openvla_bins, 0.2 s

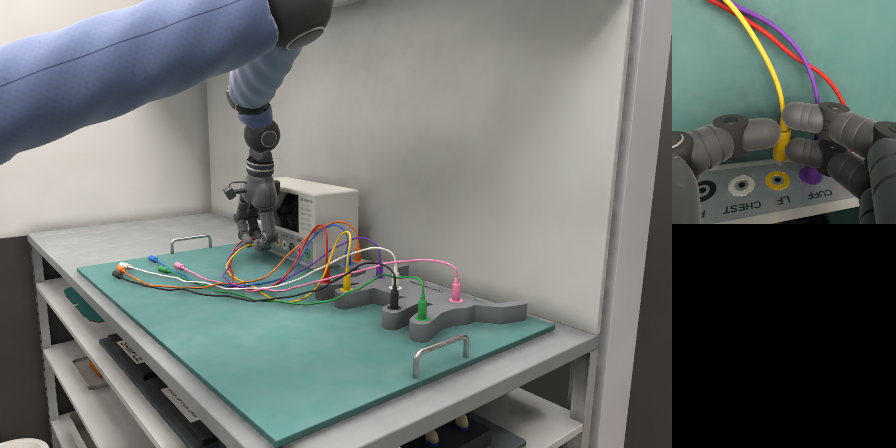R -186 49 1268, -11 91 40, -56 -39 73, 2, tips 0 -14 159, 15 8 161, -15 12 160. Base. Camera 1230, 0 -98 -19

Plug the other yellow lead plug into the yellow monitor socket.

132 129 130 129 127 127 0 128 128 128 128 128 128 128 128 128 128 128 128
